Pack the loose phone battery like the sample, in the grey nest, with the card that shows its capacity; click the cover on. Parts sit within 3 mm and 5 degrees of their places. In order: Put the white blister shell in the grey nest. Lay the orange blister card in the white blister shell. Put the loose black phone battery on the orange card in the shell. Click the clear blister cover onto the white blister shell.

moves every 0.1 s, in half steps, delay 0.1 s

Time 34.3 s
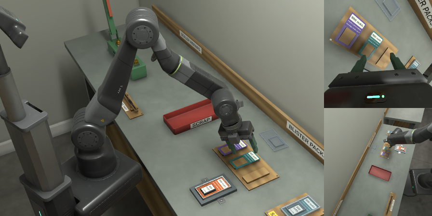C538 R549787545532595501589470466070e471663557

R569506564524548505500
R569510564521548506500
R570512562519548506500
R568518562520546504500
R564522557520542502500
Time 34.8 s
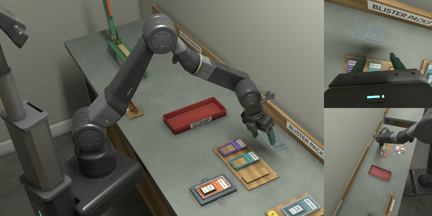C538 R571789565529596507562487423070e483673565

R551526546516534500500
R539526532512526497500
R522522521508516497500
R509520511504508498500
R502512504
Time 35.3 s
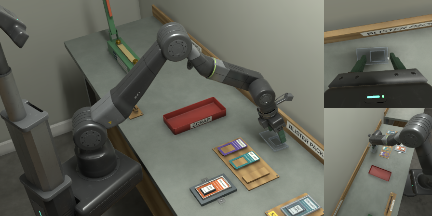C538 R584797576531595511537499407070e492684570

R500506500
R498500500
hold
hold
hold
hold
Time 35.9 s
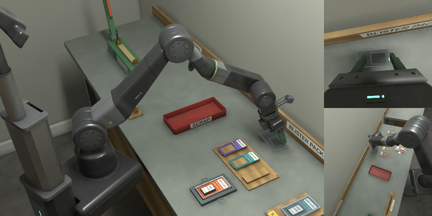C538 R585799576531594511536499407070e494685570

hold
R496496498
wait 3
R498506500502502500500
R498514500
R498518498
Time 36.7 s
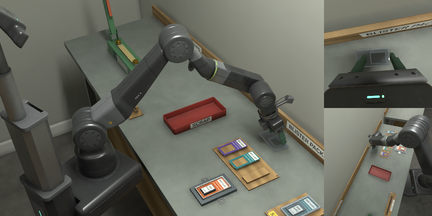C538 R584799576531594512535500406070e494685570

R496518500
R496516500
R498510500
hold
R498498500
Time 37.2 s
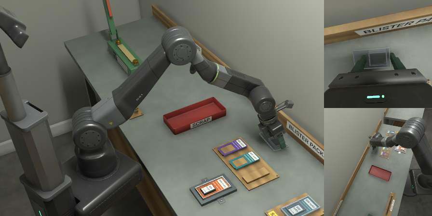C538 R584804576531594512535500406070e496688570

R498498500500500500480
hold
hold
hold
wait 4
R496490500
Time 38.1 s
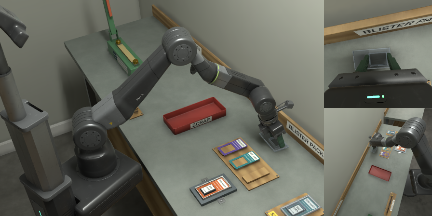C538 R585804576531594512535500406053e496688570

R494478497500502500500
R483464488500510500500
R470454477500518500500
R450450458500530500500
R432456442500540500500
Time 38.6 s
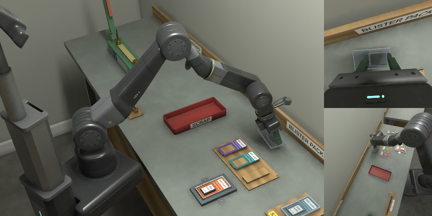C538 R580796572532594509526500403053e491682569

R421466433500546500500
R419474431500548500500
R417480430500548500500
R415484430500550500500
R415488428500550500500
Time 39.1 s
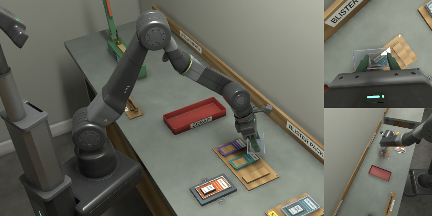C538 R561789556533594496487501401053e477668563

R415492428498550500500
R415496430498550500500
R413498430500552500500
R413502430500552500500
R413506430500550500500
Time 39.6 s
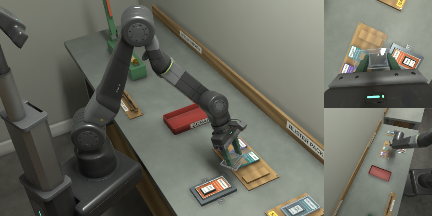C538 R539787537528594481443501418053e466660557

R415512432500548502500
R420516437500546502500
R435522449500538500500
R450524462500528500500
R468524478498518500500
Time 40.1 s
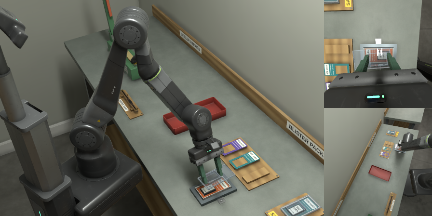C538 R518791519517594472414501449053e463658550

R485522490498508500500
R494514497
R498506500500500500500
R498502502
hold
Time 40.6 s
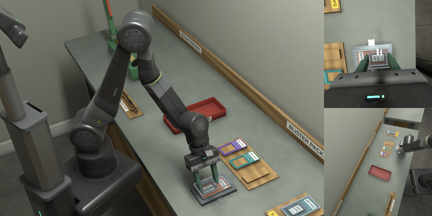C538 R513796516515594470410500456053e466660548

hold
hold
hold
hold
R500500502
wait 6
R498502500
R500504500
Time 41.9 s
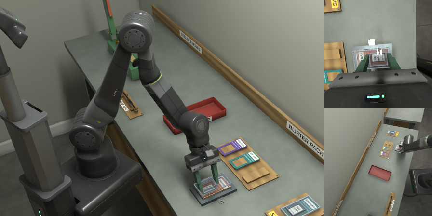C538 R514797516515594470410500456053e466660548

R500506502
R498506502
R498508502
R498508500
R498506500
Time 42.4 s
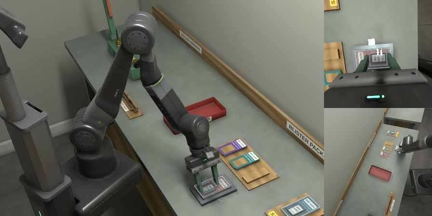C538 R514799516515594470410500456053e468661547

R498504502
R498502502
hold
hold
R498504500
R498506500
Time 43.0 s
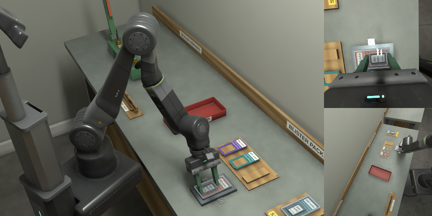C538 R514800516515594470410500456053e469662547

R498508500500500502500
R498510500
R498512500500500502500
R498516500
R498516500500500504500
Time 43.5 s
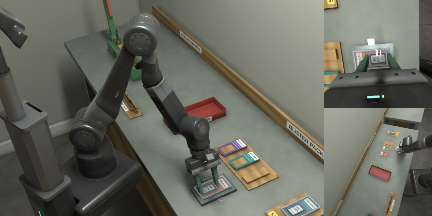C538 R514801516514594470410500456053e470662547

R498516500
hold
hold
R498512500500500502500
R498508500
